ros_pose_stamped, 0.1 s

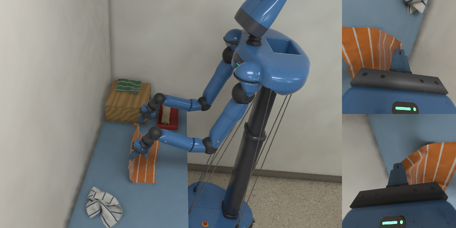R 617 -74 1013, 54 0 -84, -84 0 -54, 1. L 621 271 1022, 54 0 -84, 84 0 54, 2. Base. Camera 471 1508 2245, -3 -81 -59, -100 -3 9
right_pose: {position: {x: 0.6167, y: -0.0738, z: 1.0126}, orientation: {x: -0.679, y: 0.678, z: -0.201, w: 0.199}}
right_gripper: {position: 0.0014}
left_pose: {position: {x: 0.6207, y: 0.2705, z: 1.0221}, orientation: {x: 0.678, y: 0.678, z: 0.200, w: 0.201}}
left_gripper: {position: 0.0018}
base: {forward: 0.0000, left: 0.0000, turn_left: 0.000}

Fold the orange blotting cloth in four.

right_pose: {position: {x: 0.6352, y: -0.0741, z: 0.9956}, orientation: {x: -0.679, y: 0.678, z: -0.200, w: 0.199}}
right_gripper: {position: 0.0000}
left_pose: {position: {x: 0.6396, y: 0.2709, z: 1.0059}, orientation: {x: 0.679, y: 0.678, z: 0.198, w: 0.198}}
left_gripper: {position: 0.0000}
base: {forward: -0.0001, left: 0.0001, turn_left: 0.000}
